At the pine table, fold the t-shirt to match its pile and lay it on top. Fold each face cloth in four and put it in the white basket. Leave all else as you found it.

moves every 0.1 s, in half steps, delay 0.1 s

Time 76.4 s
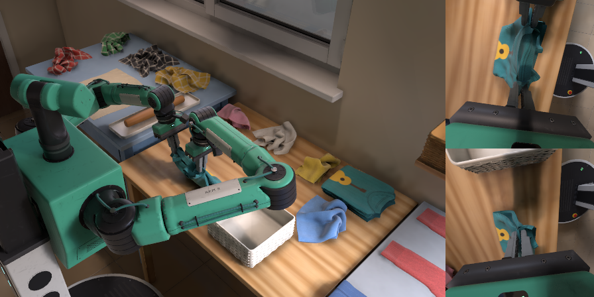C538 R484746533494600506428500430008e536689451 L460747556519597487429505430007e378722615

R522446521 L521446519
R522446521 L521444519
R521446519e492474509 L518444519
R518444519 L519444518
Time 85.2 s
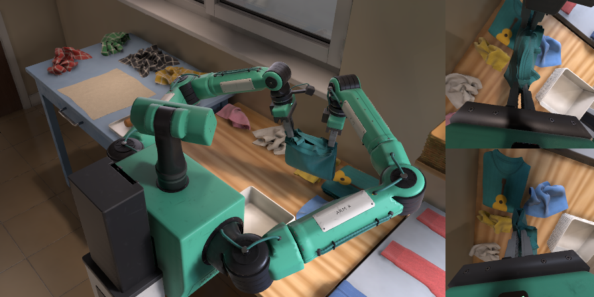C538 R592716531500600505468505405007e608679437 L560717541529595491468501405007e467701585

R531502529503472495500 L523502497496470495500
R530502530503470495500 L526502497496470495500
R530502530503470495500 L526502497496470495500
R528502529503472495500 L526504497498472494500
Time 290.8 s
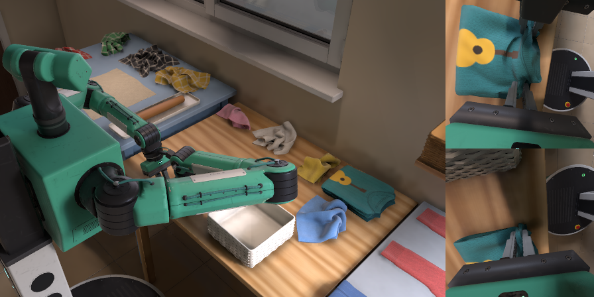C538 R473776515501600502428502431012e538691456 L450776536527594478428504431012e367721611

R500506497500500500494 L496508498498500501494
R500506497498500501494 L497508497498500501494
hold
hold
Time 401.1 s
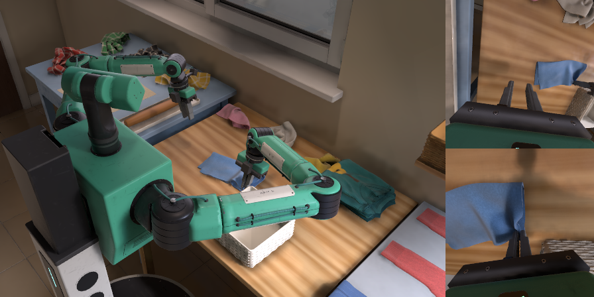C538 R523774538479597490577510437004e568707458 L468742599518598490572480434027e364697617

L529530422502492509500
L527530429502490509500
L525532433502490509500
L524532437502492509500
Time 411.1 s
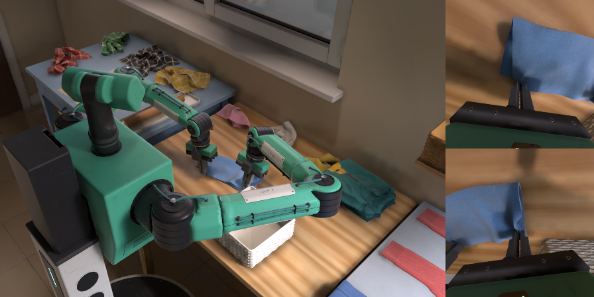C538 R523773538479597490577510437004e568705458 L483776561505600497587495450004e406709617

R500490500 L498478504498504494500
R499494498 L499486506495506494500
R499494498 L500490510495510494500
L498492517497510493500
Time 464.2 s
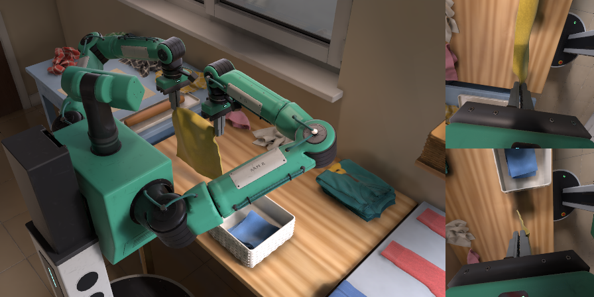C538 R499708532500600500428500430003e560665463 L460710570500600500428500430004e382676616

L501498494
hold
hold
hold
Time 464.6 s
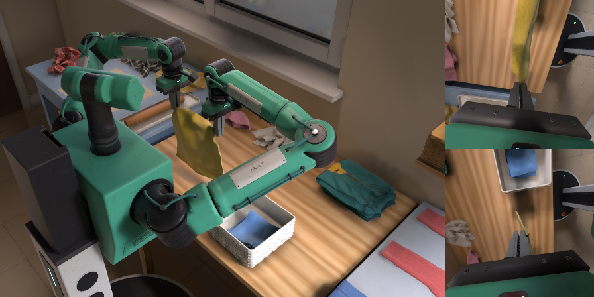C538 R499708532500600500428500430003e560665463 L460710570500600500428500430004e382676616

hold
hold
hold
hold
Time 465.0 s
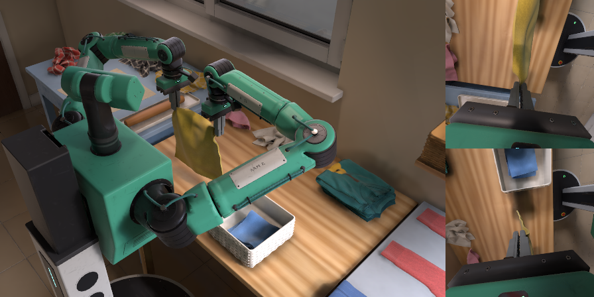C538 R499708532500600500428500430003e560665463 L460710570500600500428500430004e382676616

hold
hold
hold
hold
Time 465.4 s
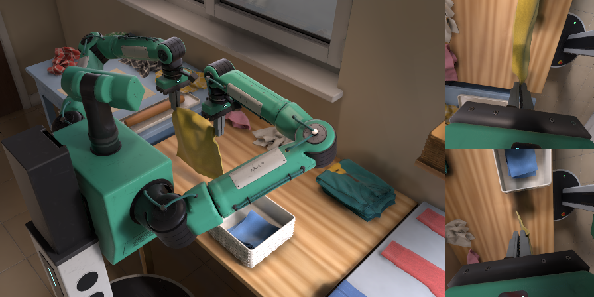C538 R499708532500600500428500430003e560665463 L460710570500600500428500430004e382676616

hold
hold
hold
hold
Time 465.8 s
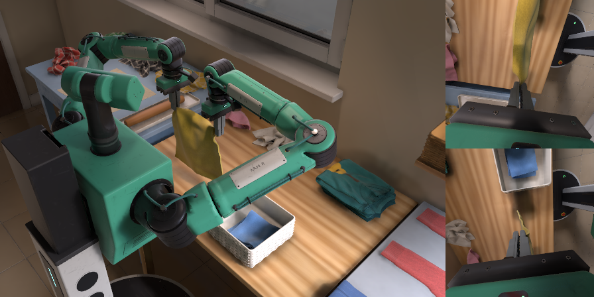C538 R499708532500600500428500430003e560665463 L460710570500600500428500430004e382676616

hold
hold
hold
hold
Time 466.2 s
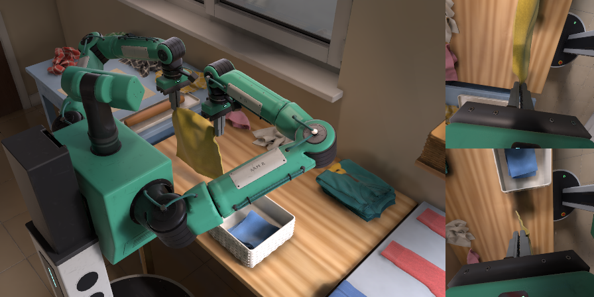C538 R499708532500600500428500430003e560665463 L460710570500600500428500430004e382676616

R503510500 L504508502
R507520505e503508500 L507520505
R512534511 L513534510
R515540516 L517542515
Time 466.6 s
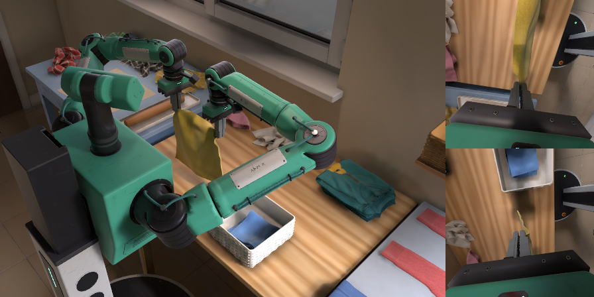C538 R500711533500600500428500430003e560666463 L461713571500600500428500430004e383677616

R521546519 L522544518
R523544522 L525542521498500501500e511518504
R526542525498500504500 L527542524497500503500
R529542526497500505500 L531540529495502504500
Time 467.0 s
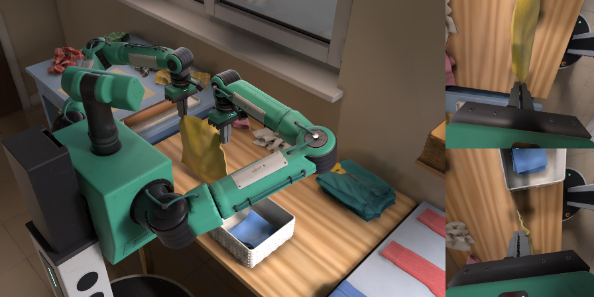C538 R505721537499600499428499430003e562672465 L466722575499600499428499430004e385682617

R532540530495500504500 L535540531495502504500
R535540533495500504500 L536538532495500504500
R537538537495502507500 L538538534497500505500
R539538535495502507500 L537538537497500505500
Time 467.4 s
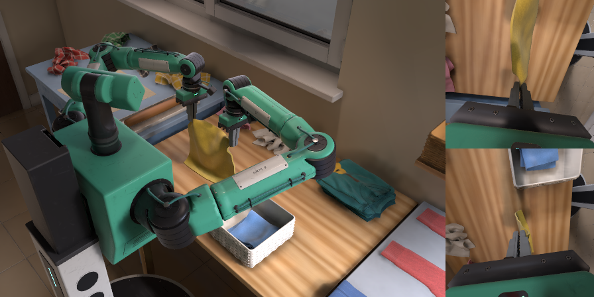C538 R512730544495600495429493430003e562678468 L473731582496600495428494431004e389686618

R538538534 L538536534495500504500
R536538535497500503500 L538536534497500503500e530514499
R536536535 L539534535497500503500
R539534535498500501500 L539534535
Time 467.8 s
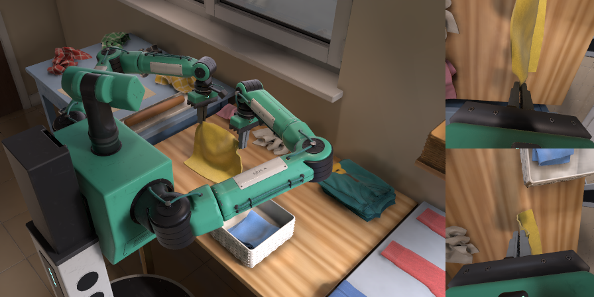C538 R520738552492599492428488431003e562685471 L481739590492599493429489431004e395690618

R540534537 L539534535498500501500
R539534538500500503500 L540532537
R537530537e489516524 L537528537498500501500
R539526535500500500500 L539526535
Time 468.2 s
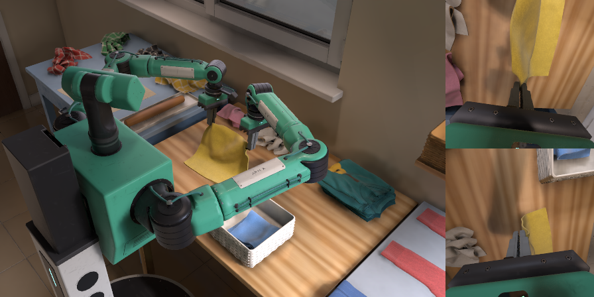C538 R529745561490599491429486431003e561690476 L490747598491599491429487431004e402694618

R539522535 L539522535
R536520535502500499500 L538518534502500499500e535508492
R536516535503500497500 L538514534503500497500e536500491
R535512533505500496500 L536512535505500496500
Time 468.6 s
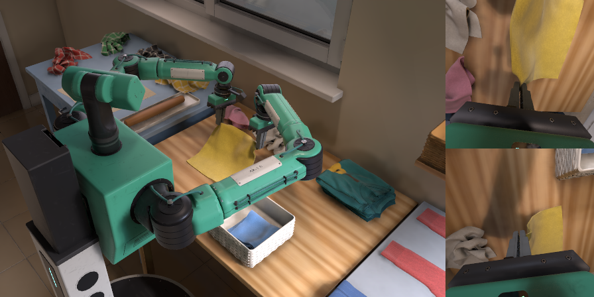C538 R537750568490599491429487431003e558692481 L498752606491599491429487431004e409696616

R529510526 L530508527
R521504516 L521504519503500497500
R509502508502500499500 L511500507
R504498502
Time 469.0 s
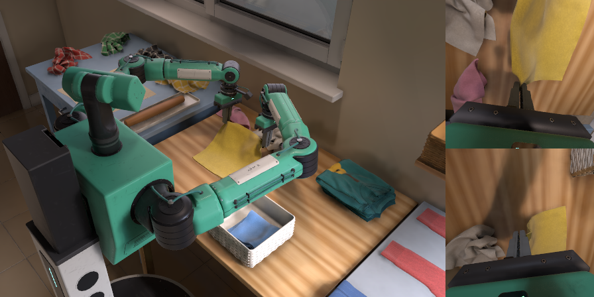C538 R543752574492599492429489431003e556694485 L504754612492599493429490431004e414697615

hold
L499498498
hold
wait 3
R492496491502500496500 L492496491503500497500
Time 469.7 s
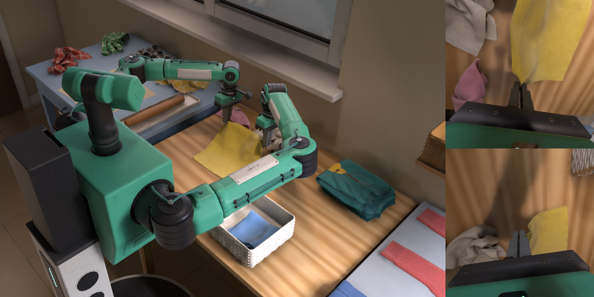C538 R543752574492599493429489431003e555694485 L504754612493599493429490431004e414697615

R483494483507500492500 L483494483507500492500
R472490471511500488500 L472490471511500488500
R465488464514500486500 L464488465513500487500
R463488461516500485500 L461488462514502486500
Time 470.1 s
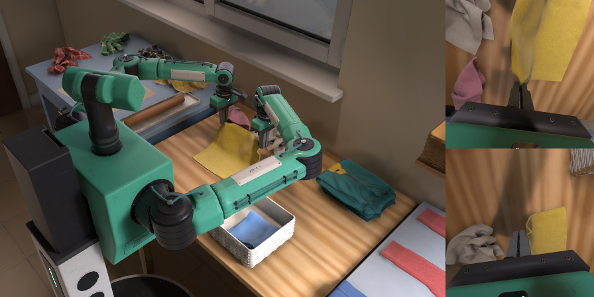C538 R539751570499600498428498430003e558692481 L500753608499600499428498430004e409696616

R465490464516500487500 L465490464513500484500
R470490470512500490500 L470492470513500487500
R478492476508500491500 L480494478508500491500
R487496487 L487496487505500496500e488496502
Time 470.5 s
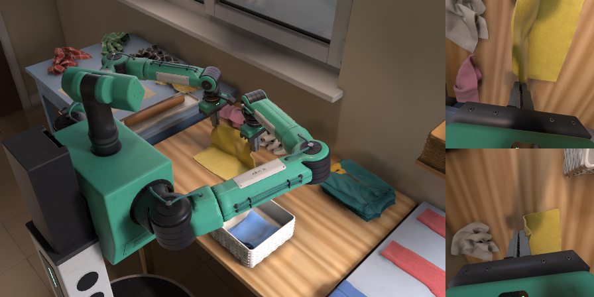C538 R532750564508599508429512431003e562689473 L493751602509599509429512431004e398696618

R496498495502500499500 Le500494500
hold
hold
hold
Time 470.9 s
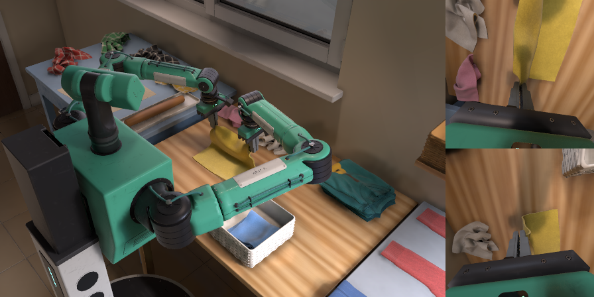C538 R531749563510599510429514431003e562688473 L492751601510599509429514431004e396695618

hold
hold
hold
hold
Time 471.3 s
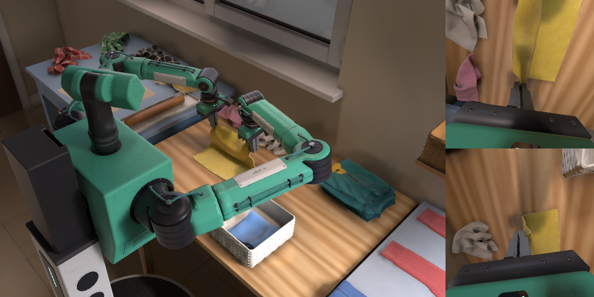C538 R531749563510599509429513431003e562688473 L492751601510599509429514431004e396695618

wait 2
R497500497502500499500 L500498497502500499500
R494504492505500496500 L496504495505500496500
R489510486506500495500 L490510490507500492500
R480518478508498491500 L483518485510500490500
R473524473511498488500 L479524481511500488500
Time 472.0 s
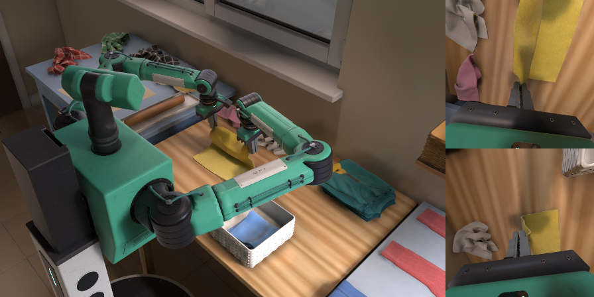C538 R530751562512599512429517431003e563688471 L491752600512599512429517431004e395695619

R472528471513500487500 L478530479511500488500
R473530470513500487500 L477532478511498488500
R472532471511500488500 L474532475511498488500
R473534473511500491500 L474532472510500490500
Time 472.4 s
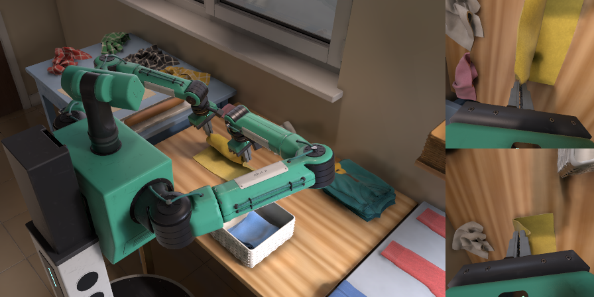C538 R524757556521596520432529433003e564689469 L487758596520596520432528433004e389699619

R476534473509500492500 L476532473511500491500
R477530475508500494500e498512504 L475532476509500492500
R480528478507500492500e498510507 L480530478508500494500e488514502
R481526480507500492500e498512507 L481528480505500493500
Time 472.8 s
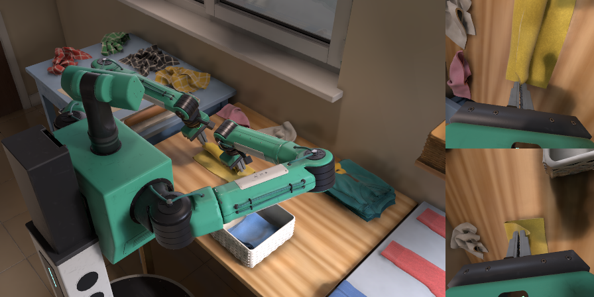C538 R519764551526593526434537435003e564692469 L482765591527593527434538435004e385703619

R483526483506500495500 L483524483506500495500
R485524484505500496500 L485524484506500495500
R487520484 L486520486505500496500
R489516486502500499500 L487516487
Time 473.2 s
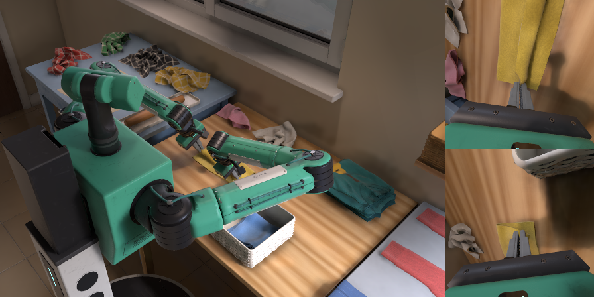C538 R516770548530590530435543437003e564695470 L478771587530590530436543437004e383706619

R491512489 L492512491
R494508492 L495508494
L496504495
R499500496 L497500497
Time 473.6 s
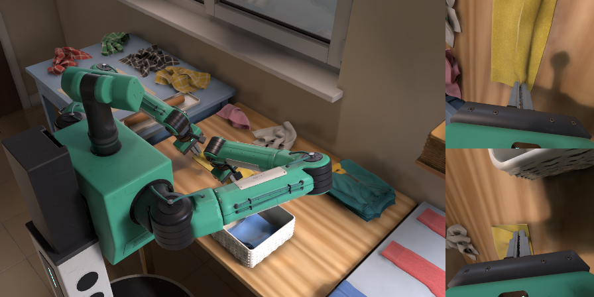C538 R514773546531590531436543437003e564697471 L476774586531590531436544437004e383708619

hold
hold
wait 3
R496500495502500499523 L496498495500500500522
R494500492 L492498491
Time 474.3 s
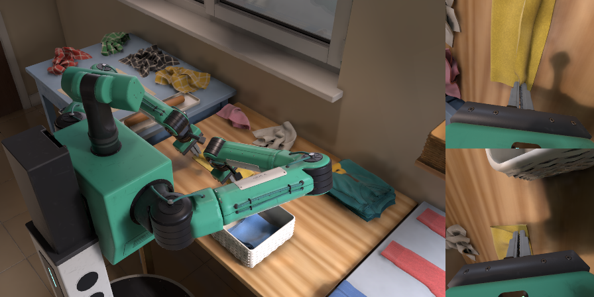C538 R514773546531590531436543437003e564697471 L476774585531590531436544437004e383708619

R488500489 L487498487
R487498487 L485498484
R485496484 L483498483
R483494483 L484494480
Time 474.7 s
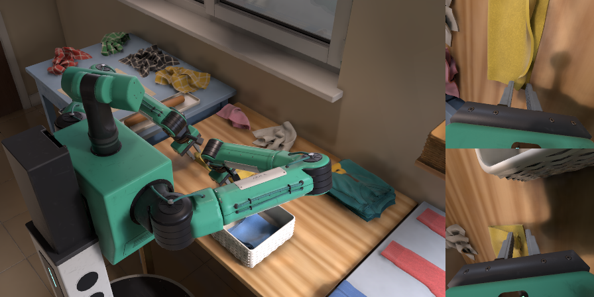C538 R512773544531590531436544437026e563697471 L474774583531590531436544437026e382708619

R483490483 L481490480
R486484483498498501500 L482486481
R491474489491490502500 L490478488493496501500
R497466497485482504500 L498470494486492501500
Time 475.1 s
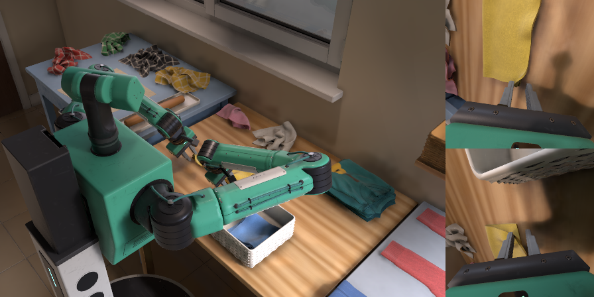C538 R509771541531590531436544437026e563697471 L470773580531590531436544437026e380708619

R503454503482476507500 L501458502480490504500e487472500
R509446505479472506500 L501450502477488506500e490468500
R511450507478470508500 L504446502475486505500e487474500
R509466508478468508500 L504454502477486503500e490480500
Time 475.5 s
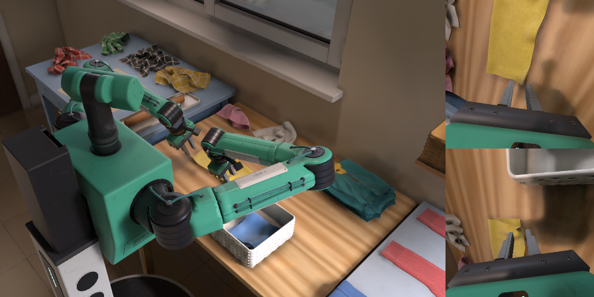C538 R509762541523594524446533422026e564689469 L470765580527594520440533427026e378703619

R509480511484466505500 L505462506481482502500
R509496508488462502500 L503470507483478501500
R509498508493460501500 L502470512484478500500
R509500508493460501500 L500472516487478500500
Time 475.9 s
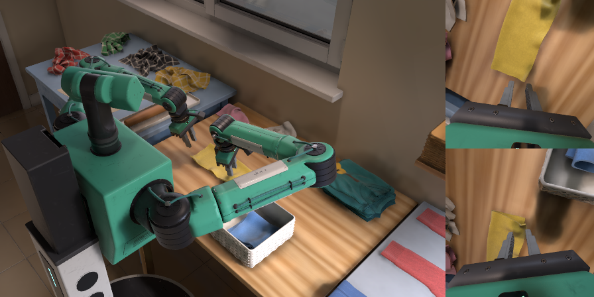C538 R511758544515598516467520408026e564686467 L471757581524597509450520416026e375700619

R509500511493460501500 L498472520487476500500
R509500511493462501500e498500504 L496474524487476500500
R507500512493460503500e498500504 L494476528487476500500
R509500514493460503500 L494476531487478500500
